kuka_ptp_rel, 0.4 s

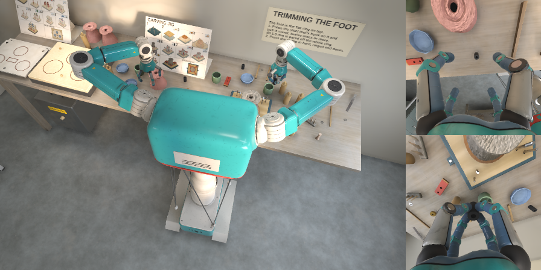R joints 76 66 -62 101 92 -94 38, 477 -292 195, 1 -1 -100, 97 24 1, 14, tips 0 -13 122, 13 0 123, 0 14 122, -14 0 122. L joints 72 95 -68 126 -81 82 -7, 357 376 187, 0 1 -100, 58 -82 -1, 90, tips 0 52 123, 51 0 123, 0 -52 123, -52 0 123. Torso joints 399. Base. Camera -571 -129 1256, 50 11 -86, 22 -98 0

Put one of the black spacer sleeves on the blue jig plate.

R: PTP_REL {A1 1.63, A2 -4.91, A3 0.44, A4 15.75, A5 1.09, A6 -0.51, A7 28.32}
R: GRIP(0.4)
L: GRIP(90.5)
